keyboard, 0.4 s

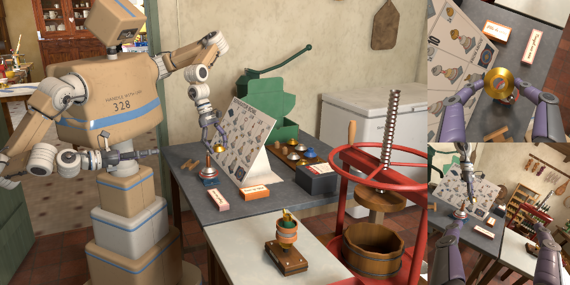R -222 430 1047, 89 9 45, 44 -41 -80, 126, tips 0 -74 146, 0 74 147. L 0 527 1324, 30 90 -31, -73 0 -69, 51, tips 0 35 146, 0 -33 146. Base. Camera 1492, -1 36 93, 100 3 0

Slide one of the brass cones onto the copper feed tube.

L> a21 f1 w5 x15
